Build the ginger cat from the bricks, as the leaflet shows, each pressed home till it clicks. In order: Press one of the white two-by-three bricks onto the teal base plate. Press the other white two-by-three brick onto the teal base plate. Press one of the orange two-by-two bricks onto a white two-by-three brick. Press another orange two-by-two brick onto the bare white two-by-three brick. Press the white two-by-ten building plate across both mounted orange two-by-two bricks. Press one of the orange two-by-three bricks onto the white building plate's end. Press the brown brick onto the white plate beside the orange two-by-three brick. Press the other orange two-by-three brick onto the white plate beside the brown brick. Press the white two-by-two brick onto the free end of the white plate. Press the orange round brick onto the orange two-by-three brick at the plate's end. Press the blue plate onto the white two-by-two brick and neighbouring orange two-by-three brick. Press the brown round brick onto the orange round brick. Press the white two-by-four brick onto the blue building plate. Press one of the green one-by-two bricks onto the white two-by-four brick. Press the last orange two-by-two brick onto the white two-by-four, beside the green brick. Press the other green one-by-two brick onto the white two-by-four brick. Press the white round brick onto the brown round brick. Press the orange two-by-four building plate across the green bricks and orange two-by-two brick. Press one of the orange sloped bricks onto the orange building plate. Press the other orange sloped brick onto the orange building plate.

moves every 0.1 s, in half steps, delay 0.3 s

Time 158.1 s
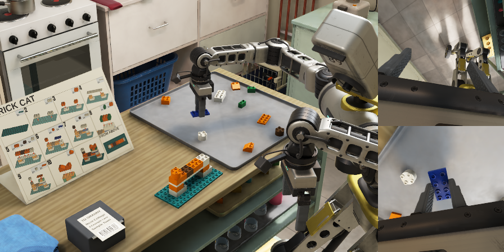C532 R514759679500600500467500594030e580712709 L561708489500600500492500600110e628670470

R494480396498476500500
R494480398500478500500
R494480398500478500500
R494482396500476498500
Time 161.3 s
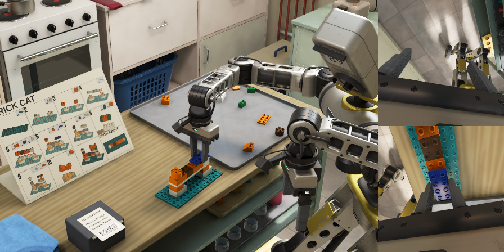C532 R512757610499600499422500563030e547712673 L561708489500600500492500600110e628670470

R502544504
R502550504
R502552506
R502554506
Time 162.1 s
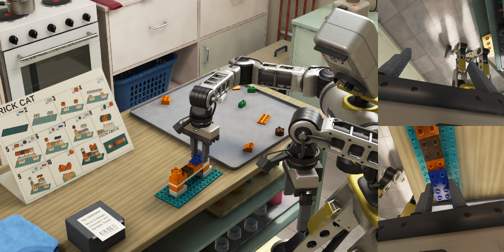C532 R512758610498600498423499563030e547713674 L562708488500600500492500600110e628670470

R502506500504500494510
R502500500
hold
hold
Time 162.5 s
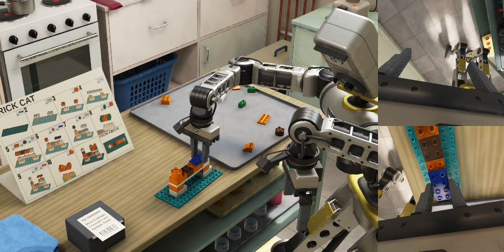C532 R512758610498600499423499563030e547712673 L561708489500600500492500600110e628670470

R500496500
R502482500
R504466504498498500500
R519460517498488502500
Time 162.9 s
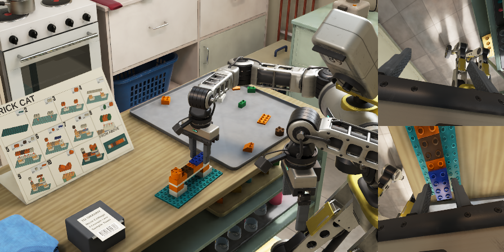C532 R512758610500600500423500563040e547712673 L561708489500600500492500600110e628670470

R536464532496478504503
R551476543494470504500
R557490549492466504500
R561502550492464502500
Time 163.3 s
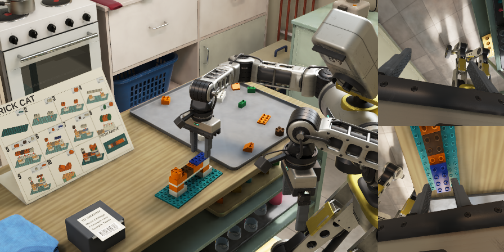C532 R515751612499600499419500558040e549709678 L561708488500600500492500600110e628670470

R561508550492464502500
R561512550492466502500
R561514550492466500500
R561514550492464500500
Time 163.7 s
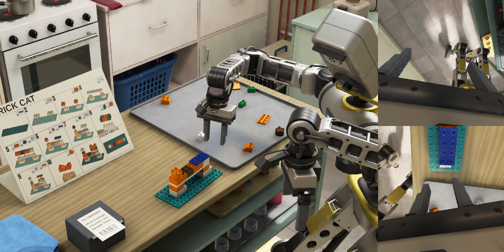C532 R528749623496600492407499536043e560711694 L561708489500600500492500600110e628670470

R561514548492464500500
R561514548492464500500
R563514550492464498500
R563514550492464496500
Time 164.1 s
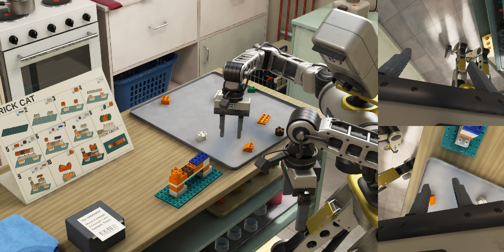C532 R541751635498599485400499509043e577713707 L561708489500600500492500600110e628670470

R563514550492464498500
R563514550492464498500
R563512550492464496500
R563512550492464494500
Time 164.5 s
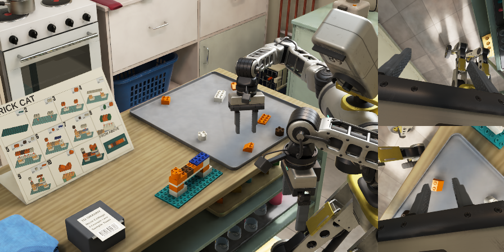C532 R555755646503598479402500482043e598710716 L561708489500600500492500600110e628670470

R563514552494464494500e590484501
R563514552494464496500e588486493
R563514552494464496500e581486487
R561516550494466494500
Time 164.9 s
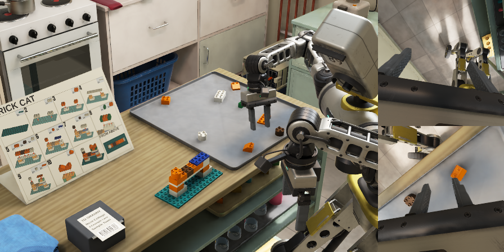C532 R568757657512596475410500457043e619706718 L561708489500600500492500600110e628670470

R555520545494468494500
R540526534496476496500
R525528521500486498500
R511520509500494498500
